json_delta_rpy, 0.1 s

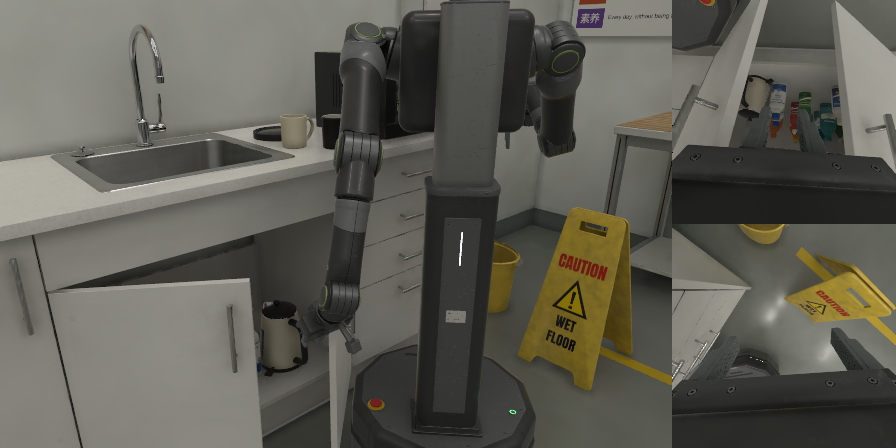R 589 -312 867, 13 -9 -99, -5 -100 8, 110. L -252 330 582, 50 36 -79, -62 78 -4, 31. Camera -1280 169 1246, 93 10 -35, 10 -100 -1

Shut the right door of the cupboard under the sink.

{"left": {"position": {"x": 8.8, "y": -20.2, "z": 3.2}, "rotation": {"roll": 1.6, "pitch": -2.1, "yaw": -2.9}}}
